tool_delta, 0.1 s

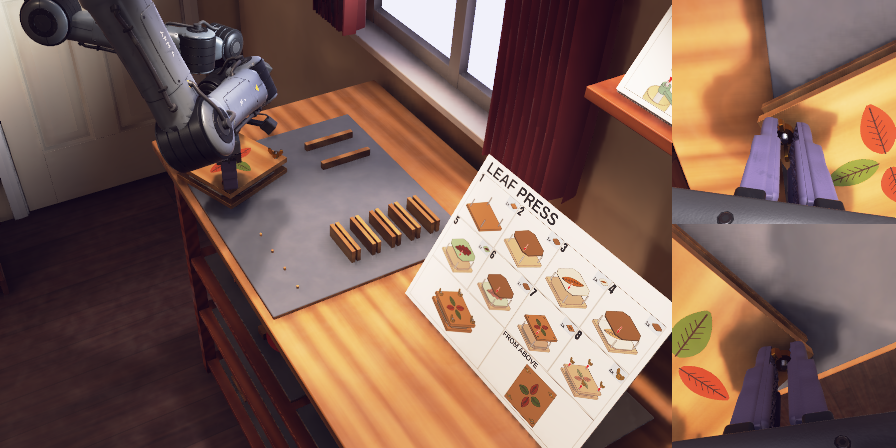R -211 956 1252, 0 100 -1, 21 -1 -98, 13. L -229 956 1443, 0 100 0, 21 0 -98, 13. Base. Camera 1024, 0 65 76, 100 -1 0

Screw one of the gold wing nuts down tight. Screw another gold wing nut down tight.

R499499501501500550487 L501500501500500550487 B500500500
